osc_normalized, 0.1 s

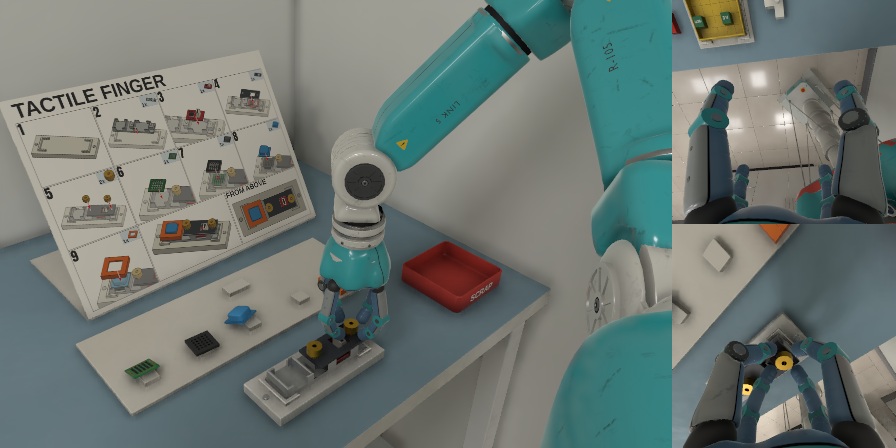R 251 -543 50, 0 0 -100, -81 59 0, 27, tips 0 -20 123, 20 0 123, 0 20 123, -20 0 123. L 416 -50 260, 0 0 -100, 0 -100 0, 126, tips 0 73 123, 73 0 123, 0 -73 123, -73 0 123. Camera 208 36 536, 10 -85 -51, -99 -14 4

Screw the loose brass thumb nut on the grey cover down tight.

[0.002, 0.004, -0.003, 0.002, -0.004, 0.327, 0.58, 0.000, 0.000, 0.000, 0.000, 0.000, 0.000, 0.000, 0.000, 0.000, 0.000, 0.000, 0.000, 0.000, 0.000, 0.000, 0.000, 0.000, 0.000, -1.00, 0.000, 0.000, 0.000, 0.000, 0.000, 0.000, 0.000, 0.000, 0.000, 0.000, 0.000, 0.000]
